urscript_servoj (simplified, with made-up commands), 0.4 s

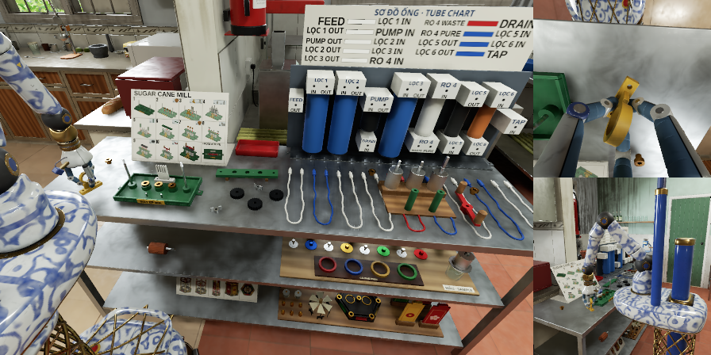R joints -32 36 -14 128 26 18 -67, 394 119 48, 1 0 -100, 45 89 0, 3, tips 0 -14 146, 7 5 144, -5 5 146. Torso joints 582. Base. Camera -310 -605 649, 80 9 -59, 11 -99 0
servoj([-0.5567, 0.6238, -0.2396, 2.2334, 0.4491, 0.3206, -1.1676])
rq_move(249)
set_thumb([0.000, -0.014, 0.146])
set_index([0.007, 0.005, 0.144])
set_middle([-0.005, 0.005, 0.146])
set_torso([0.582])
set_base([0.000, 0.000, 0.0000])

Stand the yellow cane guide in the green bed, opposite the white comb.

servoj([-0.5682, 0.6117, -0.2522, 2.2344, 0.4445, 0.3342, -1.1534])
rq_move(255)
set_thumb([0.000, 0.001, 0.138])
set_index([-0.006, -0.004, 0.135])
set_middle([0.008, -0.008, 0.136])
